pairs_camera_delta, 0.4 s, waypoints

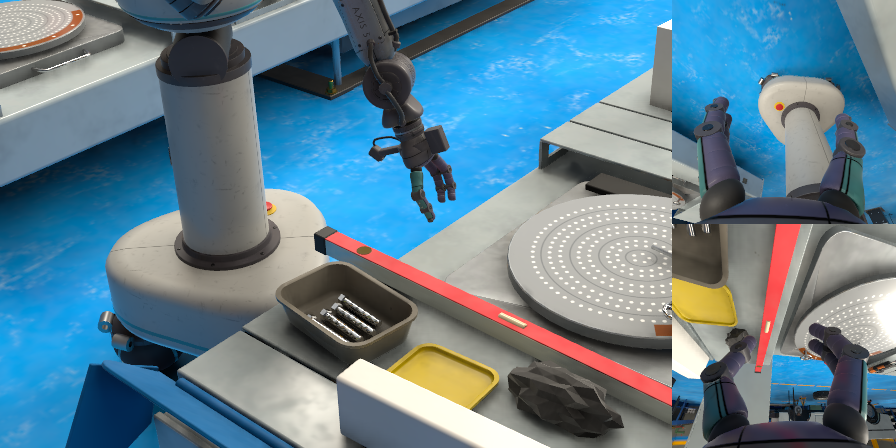R 131 -27 1337, 38 88 29, 45 -45 77, 44, tips 0 -29 97, 8 25 96, -8 25 96. L 39 -357 1744, 6 86 51, 3 51 -86, 83, tips 0 50 96, 8 -49 97, -8 -49 97. Camera 877, -6 -86 -51

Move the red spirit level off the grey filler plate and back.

R: position x=+47 y=+74 z=-20 rotation rx=-1.9 ry=+14.2 rz=-1.7 grip=-1 thumb thumb_x=+0 thumb_y=+1 thumb_z=-1 index index_x=+0 index_y=+2 index_z=+0 middle middle_x=+0 middle_y=+2 middle_z=+0 | L: position x=-9 y=-26 z=+45 rotation rx=+0.1 ry=+0.0 rz=+0.1
